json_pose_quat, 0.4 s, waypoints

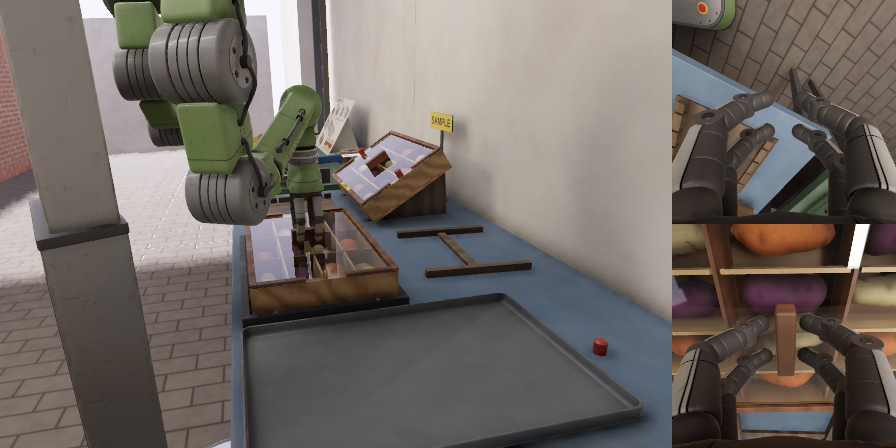R 295 -19 82, 1 1 -100, 36 93 1, 27, tips 18 -21 146, 18 23 146, -18 22 147, -18 -20 146. L 276 540 142, 0 0 -100, -12 99 0, 19, tips 19 17 146, 18 -17 146, -18 -17 146, -18 16 147. Base. Camera -164 -830 398, 52 80 -31, 83 -56 -4
{"right": {"position": [0.295, -0.019, 0.082], "rotation": [0.005, 0.185, 0.983, 0.006], "gripper": 0.027, "thumb": [0.018, -0.021, 0.146], "index": [0.018, 0.023, 0.146], "middle": [-0.018, 0.022, 0.147], "ring": [-0.018, -0.020, 0.146]}, "left": {"position": [0.276, 0.540, 0.142], "rotation": [0.001, -0.059, 0.998, -0.002], "gripper": 0.019, "thumb": [0.019, 0.017, 0.146], "index": [0.018, -0.017, 0.146], "middle": [-0.018, -0.017, 0.146], "ring": [-0.018, 0.016, 0.147]}, "base": [0.000, 0.000, 0.000]}

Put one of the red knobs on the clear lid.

{"right": {"position": [0.295, -0.019, 0.086], "gripper": 0.030, "thumb": [0.018, -0.022, 0.146], "middle": [-0.018, 0.023, 0.147], "ring": [-0.018, -0.023, 0.146]}, "left": {"position": [0.275, 0.540, 0.142], "ring": [-0.018, 0.017, 0.147]}}
